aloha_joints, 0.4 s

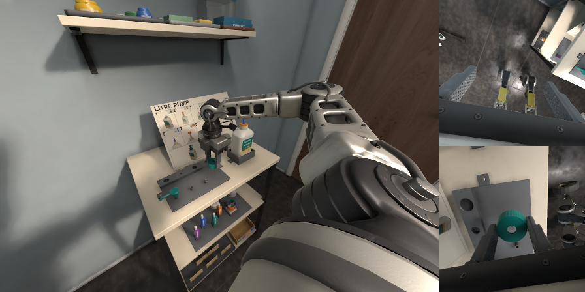R joints 110 74 -118 103 -87 80 -55, 409 -388 98, 0 0 -100, -99 12 0, 46. L joints 128 26 -109 77 -57 97 -133, 477 139 333, 0 0 -100, 0 -100 0, 110. Torso joints 376. Base. Head -49 34. Camera 98 -67 469, 55 -63 -55, -76 -66 0
[2.232, 0.458, -1.897, 1.345, -1.002, 1.697, -2.315, 1.00, 1.912, 1.283, -2.056, 1.797, -1.512, 1.395, -0.964, 0.42, 0.376, 0.000, 0.000, 0.000, -0.856, 0.588]

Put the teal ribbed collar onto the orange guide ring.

[2.232, 0.458, -1.897, 1.345, -1.002, 1.697, -2.315, 1.00, 2.039, 1.335, -1.940, 1.665, -1.459, 1.650, -1.480, 0.36, 0.376, 0.000, 0.000, 0.000, -0.855, 0.588]
